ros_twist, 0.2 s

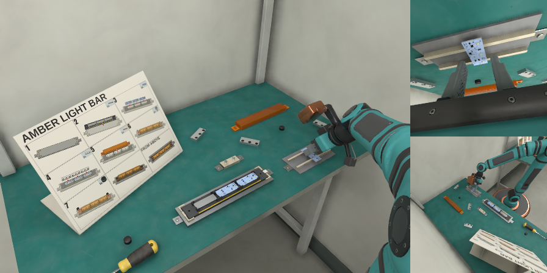R 438 -360 38, 55 -4 -84, 8 100 0, 38. Camera 26 399 732, 62 -47 -63, -61 -79 -1

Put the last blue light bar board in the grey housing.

twist: {linear: {x: -0.002, y: 0.000, z: -0.029}, angular: {x: 0.00, y: 0.00, z: 0.00}}
gripper: {position: 0.038}
